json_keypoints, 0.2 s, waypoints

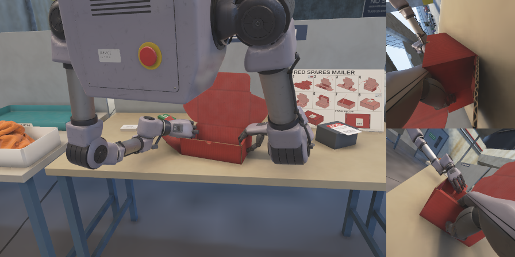R 474 -114 33, 4 33 -94, 5 94 33, 4, tips 16 45 120, 22 65 125, 5 64 125, -13 67 121, -34 76 109. L 503 137 59, 92 -3 -39, 2 100 -3, 0, tips 14 -41 124, 21 -54 126, 5 -53 125, -10 -43 119, -28 -48 110. Base. Camera -513 -313 520, 85 37 -37, 38 -92 -4
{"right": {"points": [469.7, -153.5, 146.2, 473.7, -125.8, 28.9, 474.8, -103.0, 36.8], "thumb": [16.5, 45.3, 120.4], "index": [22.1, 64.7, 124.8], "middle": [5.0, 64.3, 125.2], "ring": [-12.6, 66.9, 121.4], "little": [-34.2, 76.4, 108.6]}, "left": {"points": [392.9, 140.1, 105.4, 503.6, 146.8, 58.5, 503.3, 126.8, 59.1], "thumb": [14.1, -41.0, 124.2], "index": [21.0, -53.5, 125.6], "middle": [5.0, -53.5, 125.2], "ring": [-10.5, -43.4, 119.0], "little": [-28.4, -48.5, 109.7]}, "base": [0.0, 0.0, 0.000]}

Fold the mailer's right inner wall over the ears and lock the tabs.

{"right": {"points": [468.4, -156.4, 129.0, 471.1, -125.9, 12.6, 472.5, -107.1, 19.3], "thumb": [17.6, 56.0, 116.9], "index": [21.1, 51.8, 121.8], "middle": [5.0, 57.1, 122.9], "ring": [-12.6, 64.4, 120.6], "little": [-34.2, 74.0, 109.1]}, "left": {"points": [390.9, 140.1, 99.5, 502.4, 146.3, 54.4, 501.9, 125.8, 55.0], "thumb": [18.1, -59.0, 117.3], "index": [19.9, -43.2, 121.7], "middle": [5.0, -41.3, 117.4], "ring": [-10.4, -44.9, 119.8], "little": [-28.6, -48.4, 109.7]}}
